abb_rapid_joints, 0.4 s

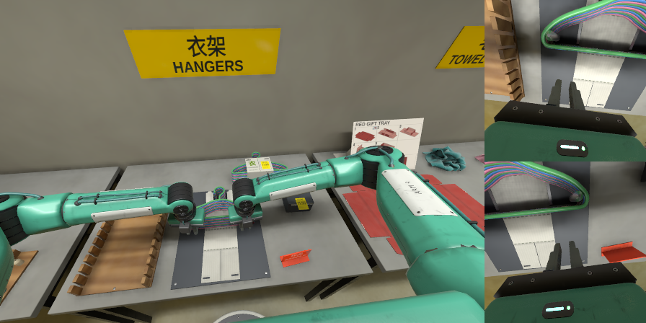R joints 76 26 -104 112 70 -78 85, 452 -55 114, 0 -3 -100, 8 -100 3, 17. L joints 71 40 -98 118 66 -82 76, 454 145 116, 1 4 -100, -8 -100 -4, 17. Torso joints 755. Base. Camera 137 -8 744, 73 -8 -68, -11 -99 0
T_ROB_R: MoveAbsJ [76.4,25.8,-104.0,111.7,70.4,-78.4,85.2], vmax, fine, tool0;
T_ROB_R: g_MoveTo 16.9;
T_ROB_L: MoveAbsJ [70.8,39.9,-97.5,117.6,66.4,-81.8,76.2], vmax, fine, tool0;
T_ROB_L: g_MoveTo 16.6;
Set_torso [754.9];
Set_base [0.0,0.0,0.0];

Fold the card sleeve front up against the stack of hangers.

T_ROB_R: MoveAbsJ [69.9,24.2,-107.6,106.4,64.0,-73.4,84.3], vmax, fine, tool0;
T_ROB_L: MoveAbsJ [64.1,38.3,-100.7,112.4,59.4,-76.5,75.4], vmax, fine, tool0;
Set_base [-0.1,0.2,0.0];
